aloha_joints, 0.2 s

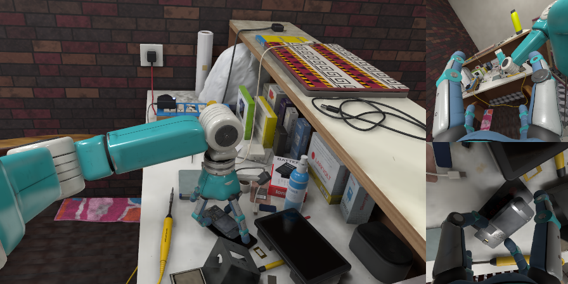R joints 67 4 93 94 116 97 -26, 391 -562 30, -2 -5 -100, -56 83 -3, 39, tips 0 -27 111, 80 0 120, 0 26 111, -82 0 119. L joints 37 45 -15 136 -82 46 -86, 339 61 345, 8 -99 -7, -95 -10 31, 126, tips 0 73 123, 73 0 123, 0 -73 123, -73 0 123. Torso joints 381. Camera -131 -443 528, 85 -16 -51, -14 -99 7
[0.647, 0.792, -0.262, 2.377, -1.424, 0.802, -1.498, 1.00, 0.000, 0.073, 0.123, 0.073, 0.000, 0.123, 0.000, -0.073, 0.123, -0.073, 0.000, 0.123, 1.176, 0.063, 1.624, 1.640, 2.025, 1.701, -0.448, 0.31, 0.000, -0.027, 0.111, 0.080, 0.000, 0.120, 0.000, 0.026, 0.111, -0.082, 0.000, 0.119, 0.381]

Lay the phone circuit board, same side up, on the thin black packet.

[0.647, 0.792, -0.262, 2.377, -1.424, 0.802, -1.499, 1.00, 0.000, 0.073, 0.123, 0.073, 0.000, 0.123, 0.000, -0.073, 0.123, -0.073, 0.000, 0.123, 1.159, 0.093, 1.634, 1.607, 2.040, 1.686, -0.451, 0.19, 0.000, -0.023, 0.109, 0.079, 0.000, 0.120, 0.000, 0.020, 0.108, -0.082, 0.000, 0.119, 0.381]
